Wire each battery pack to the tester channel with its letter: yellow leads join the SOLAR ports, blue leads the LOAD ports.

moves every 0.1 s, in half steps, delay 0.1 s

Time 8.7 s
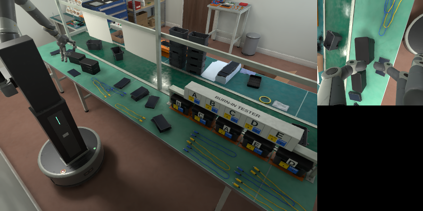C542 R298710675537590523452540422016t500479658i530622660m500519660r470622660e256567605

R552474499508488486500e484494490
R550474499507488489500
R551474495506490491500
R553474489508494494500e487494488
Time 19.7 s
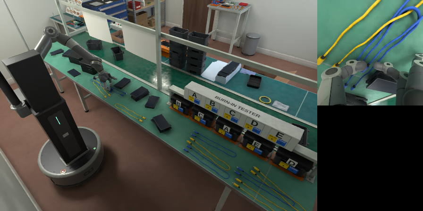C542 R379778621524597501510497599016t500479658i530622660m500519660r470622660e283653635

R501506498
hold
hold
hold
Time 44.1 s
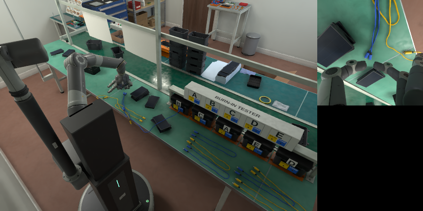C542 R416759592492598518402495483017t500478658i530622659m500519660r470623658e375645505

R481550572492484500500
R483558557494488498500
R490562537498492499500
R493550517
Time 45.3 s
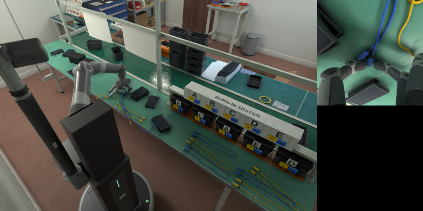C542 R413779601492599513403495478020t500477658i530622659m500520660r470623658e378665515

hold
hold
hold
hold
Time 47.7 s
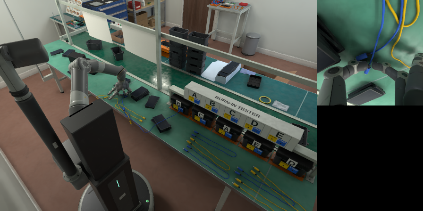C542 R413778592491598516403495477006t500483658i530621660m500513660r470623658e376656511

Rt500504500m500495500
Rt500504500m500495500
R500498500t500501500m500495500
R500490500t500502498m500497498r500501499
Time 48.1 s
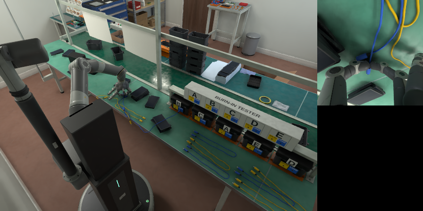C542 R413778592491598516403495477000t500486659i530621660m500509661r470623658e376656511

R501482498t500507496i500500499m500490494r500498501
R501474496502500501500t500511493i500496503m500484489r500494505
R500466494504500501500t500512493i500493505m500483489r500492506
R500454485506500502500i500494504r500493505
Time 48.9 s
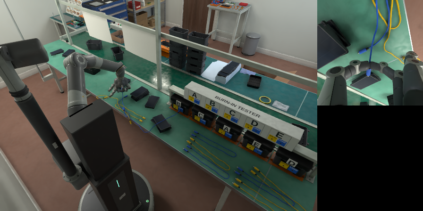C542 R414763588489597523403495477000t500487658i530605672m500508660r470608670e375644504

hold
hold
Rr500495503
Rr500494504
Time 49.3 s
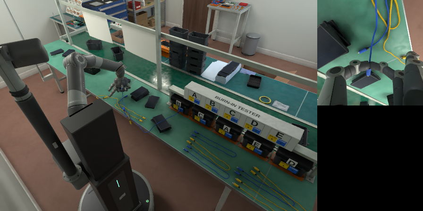C542 R414763588489597522403495477000t500487658i530607671m500508661r470607671e375643503

hold
R501496496
R504482485504504501500r500501499
R510464470506510502500
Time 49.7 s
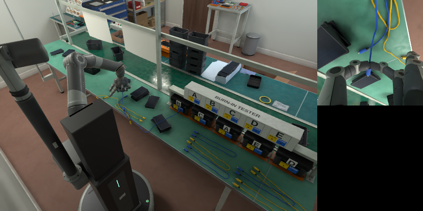C542 R414762588489597522403495477000t500487658i530607671m500508661r470601674e375643503

R518440449510518501500
R523422436512522501500r500498501
R526414426512524501500t500506496
R528412425513526499500t500507496m500489494r500497501
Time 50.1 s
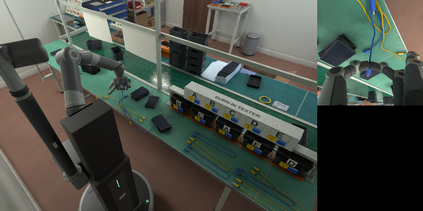C542 R418748576492594532401495491000t500487658i530607671m500508661r470601674e374629492

R528410427513526499500t500508495m500487492
R527406431513526499500t500509494m500486491r500498501
R524408442513524497500t500510494m500484490r500496501
R519412453511522497500t500511493m500483489e517448391
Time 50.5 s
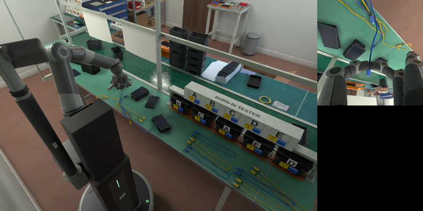C542 R424727560500590543401495510000t500487658i530607671m500508660r470598675e374611469

R515428467509518496500r500497501e522462411
R513444481505512497500e513478437
R509454488503510497500e505486452
R507454489505508497500e502488455
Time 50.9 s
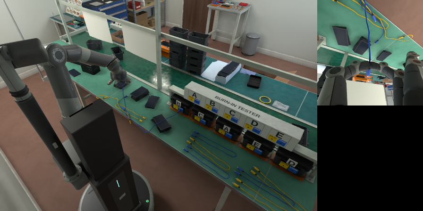C542 R428713554507587549402496522000t500487658i530607671m500507660r470595676e378602448

R506456491505508497500
R506460493505508497500t500510494m500484490e478498475
R505460495505508497500t500511493m500483489e459504483
R506454493505508497500e445510490
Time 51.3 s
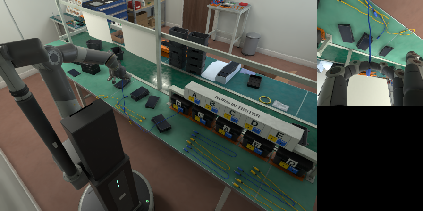C542 R429703552512585552404497527000t500487658i530607671m500507660r470595676e377600440

R507438496507510496500
R507422496509512496500
R507416496509514496500
R509416496508514494500e443518487
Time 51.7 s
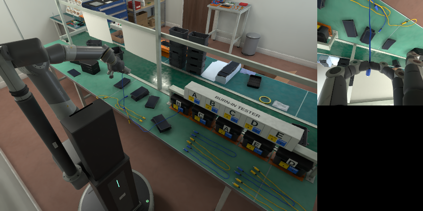C542 R431688550518581556406497535000t500487658i530607671m500507660r470595676e364603436

R509418498508514494500
R509418496509514496500
R509416496510514494500
R509416496508512494500e466518497
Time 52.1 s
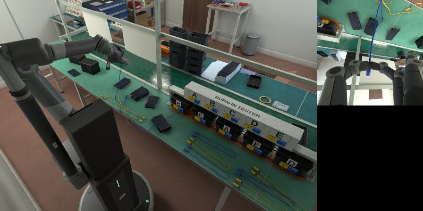C542 R433669550527576559411497545000t500487658i530607671m500507660r470595676e352607434

R509418498508512494500e473514499
R511418497508514494500e474514504
R509416498508514494500e475514508
R509416498508514492500e478514511
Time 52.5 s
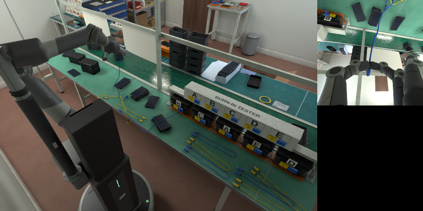C542 R435650549537571560416498554000t500487658i530607671m500507660r470595676e345611434

R511418497508514492500
R509418496508512494500
R509420498508512494500
R509430498506512493500e494508513
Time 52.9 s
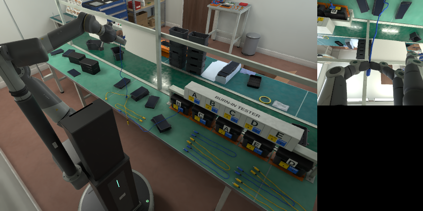C542 R438631548546565560421499562000t500487658i530607671m500507660r470595676e341614437

R504452499503508495500
R502472499503504497500
hold
hold
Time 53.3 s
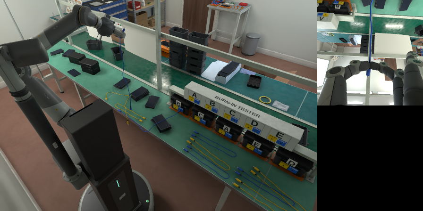C542 R439622548552562559425500566000t500487658i530607671m500507660r470595676e340615439

hold
R500500500
hold
hold
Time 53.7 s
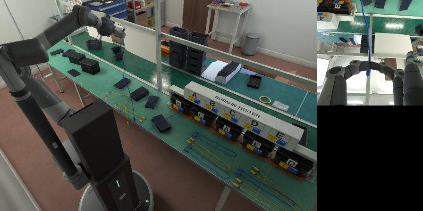C542 R439622548552562559425500566000t500487658i530607671m500507660r470595676e340615439

hold
hold
hold
hold
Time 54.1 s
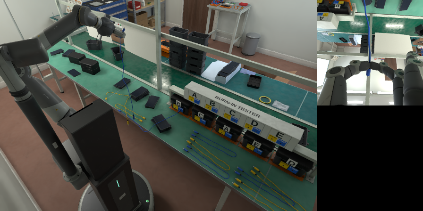C542 R439622548552562559425500566000t500487658i530607671m500507660r470595676e340615439

hold
hold
hold
hold
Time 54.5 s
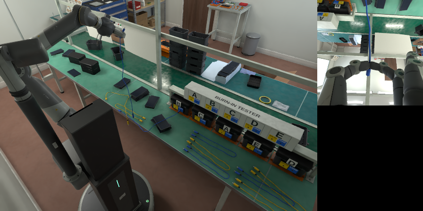C542 R439622548552562559425500566000t500487658i530607671m500507660r470595676e340615439

hold
hold
hold
hold
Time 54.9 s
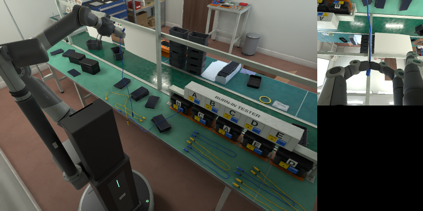C542 R439622548552562559425500566000t500487658i530607671m500507660r470595676e340615439

hold
hold
hold
hold
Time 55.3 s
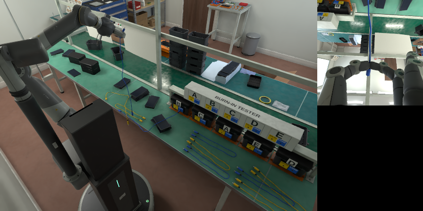C542 R439622548552562559425500566000t500487658i530607671m500507660r470595676e340615439

hold
hold
hold
hold
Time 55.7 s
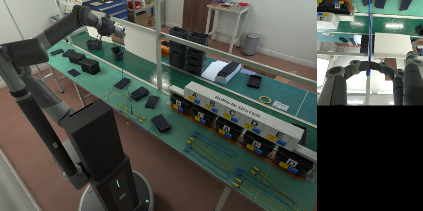C542 R439622548552562559425500566000t500487658i530607671m500507660r470595676e340615439

hold
hold
hold
hold
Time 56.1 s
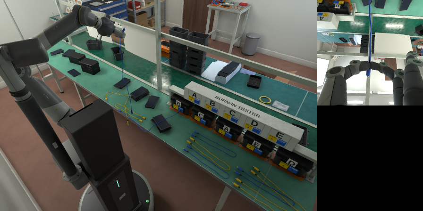C542 R439622548552562559425500566000t500487658i530607671m500507660r470595676e340615439

hold
hold
hold
hold
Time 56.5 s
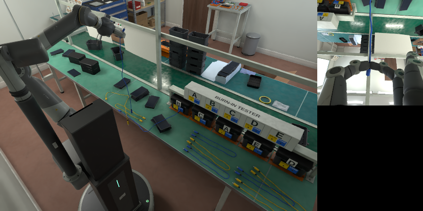C542 R439622548552562559425500566000t500487658i530607671m500507660r470595676e340615439

hold
hold
hold
hold
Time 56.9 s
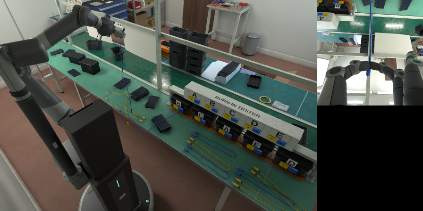C542 R439622548552562559425500566000t500487658i530607671m500507660r470595676e340615439

hold
hold
hold
hold
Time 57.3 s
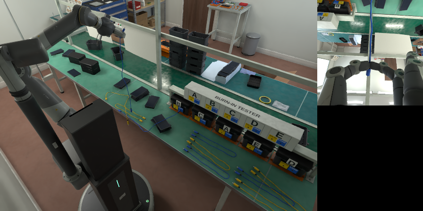C542 R439622548552562559425500566000t500487658i530607671m500507660r470595676e340615439

hold
hold
hold
hold
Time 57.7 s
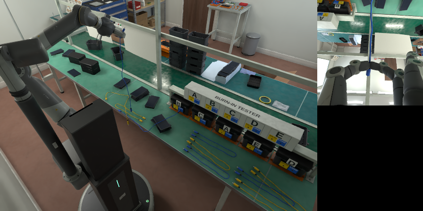C542 R439622548552562559425500566000t500487658i530607671m500507660r470595676e340615439

hold
hold
hold
hold
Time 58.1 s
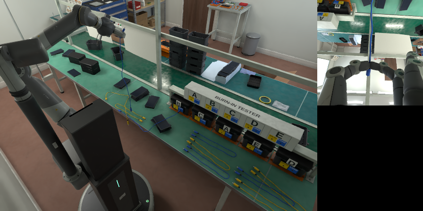C542 R439622548552562559425500566000t500487658i530607671m500507660r470595676e340615439

hold
hold
hold
hold
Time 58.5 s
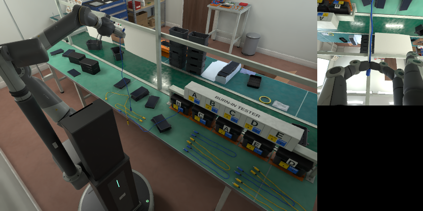C542 R439622548552562559425500566000t500487658i530607671m500507660r470595676e340615439

hold
hold
hold
hold
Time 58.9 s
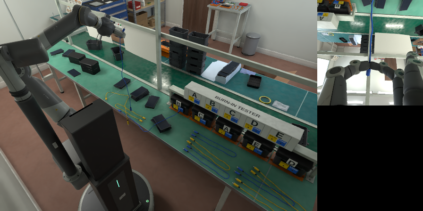C542 R439622548552562559425500566000t500487658i530607671m500507660r470595676e340615439

hold
hold
hold
hold
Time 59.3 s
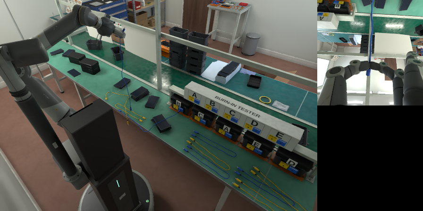C542 R439622548552562559425500566000t500487658i530607671m500507660r470595676e340615439

hold
hold
hold
hold
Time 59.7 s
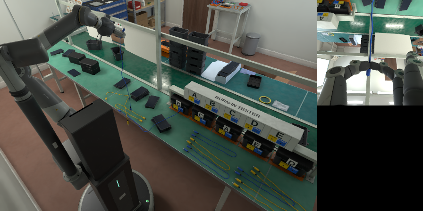C542 R439622548552562559425500566000t500487658i530607671m500507660r470595676e340615439

hold
hold
hold
hold
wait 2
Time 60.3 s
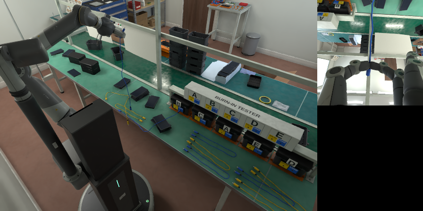C542 R439622548552562559425500566000t500487658i530607671m500507660r470595676e340615439

R507500519499500502500
R516502540497500503500
R522504551495500503500
R524506552495500503500
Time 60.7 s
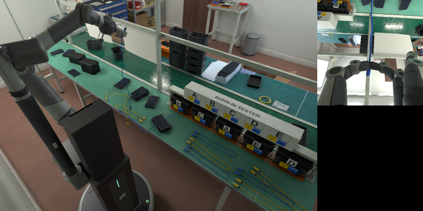C542 R441622554551564558425500566000t500487658i530607671m500507660r470595676e343614443

R525512546497500505500e547484535
R529526539494500507500
R530542518494498507500
R529554499494498507500
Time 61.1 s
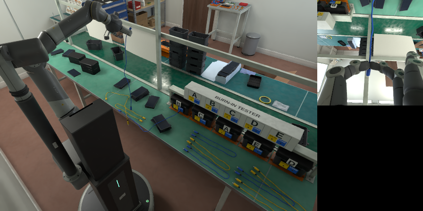C542 R447627563548568555425500566000t500487658i530607671m500507660r470595676e353611452

R529558485492500506500
R533560478492500506500e518492496
R536564472494500507500
R545566462494500509500
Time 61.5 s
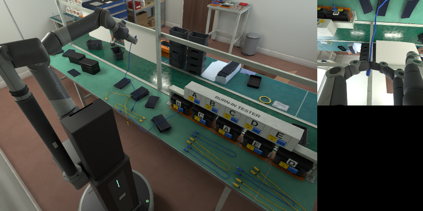C542 R454641560544574551425500566000t500487658i530607671m500507660r470595676e357610453

R556572451494500509500
R565580443492500508500e541480486
R566582439491500510500
R566582439493500511500
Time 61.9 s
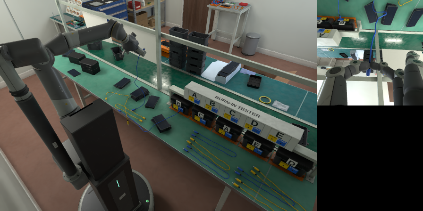C542 R467658548539579547425499566000t500487658i530607671m500507660r470595676e364606451

R568582439494500509500
R565578441492500508500e566486493
R557568449492500508500e568486485
R549556457494500507500e559488487
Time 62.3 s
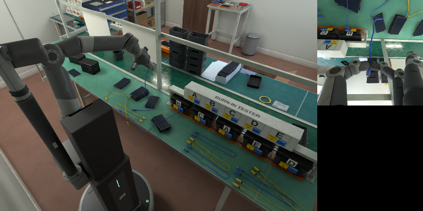C542 R481676535533585542425497566000t500487658i530607671m500507660r470595676e377603449

R543550462495500505500e542498507
R542552459494500507500e523510537
R544554460494500507500e515518560
R546556460495500505500e517522569
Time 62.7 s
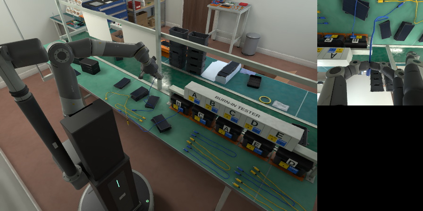C542 R491688526529588538425496566000t500487658i530607671m500507660r470595676e387602451

R551562456494500507500e524532581
R556568451494500509500e536544592
R561572448494498509500e549556598
R564574445494498509500e563566597
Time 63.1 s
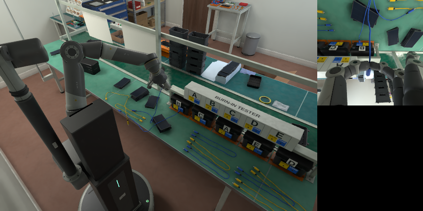C542 R503703516523591534425494566000t500487658i530607671m500507660r470595676e393610469

R567578443496498509500e580560571
R567578443496498509500
R567576441494498509500
R570578440494498509500
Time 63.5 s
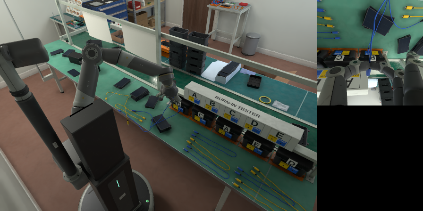C542 R518720503515594530424492564000t500487658i530607671m500507660r470595676e411622485

R569582442493498511500
R570582440493498511500
R570580440494496509500
R569580442494496509500
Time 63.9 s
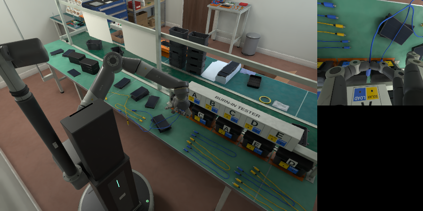C542 R533739490506597525423488563000t500487658i530607671m500507660r470595676e435635487

R570582446494498509500
R574584454494498507500
R572580471495498505500
R562572500
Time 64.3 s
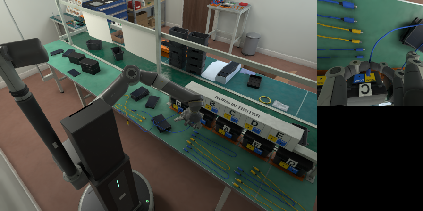C542 R550758478498598520422486562000t500487658i530607671m500507660r470595676e457653482

R547554519
R528532518501500498500
R516512510
Rt500510494m500484490
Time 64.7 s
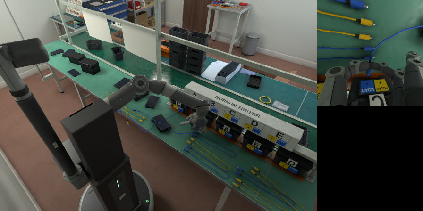C542 R559768481497598520422485561000t500487658i530607671m500507660r470595676e468667478

Rt500507496m500489494r500499501
Rt500506497m500491495
Rr500499500
hold
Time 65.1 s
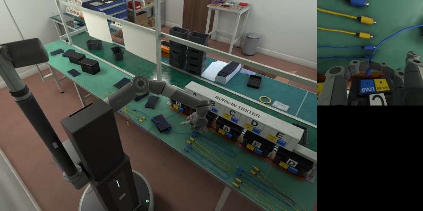C542 R559768481498598520422486561000t500487659i530607671m500507661r470594677e468667478

R500500500r500501499
hold
Rr500501500
R503498505
R511492513
R516490519498498501500
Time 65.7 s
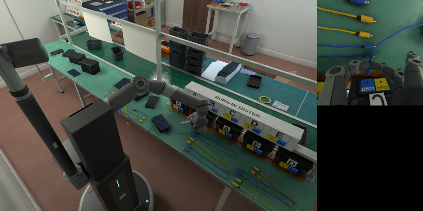C542 R560768482498598520422486561000t500487659i530607671m500507661r470595676e468667478

R518490519
R516494519498500499500
R510502515
R509508515500500500500
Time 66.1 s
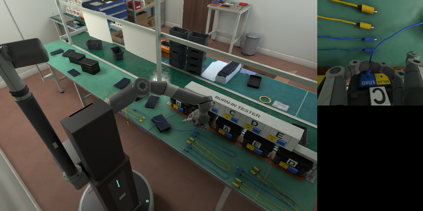C542 R563767486497598518422487561000t500487659i530607671m500507661r470595676e470670476

R509510513
R508508510
R506502510t500504497i500502499m500494496r500502499
R506498508i500505497r500508496
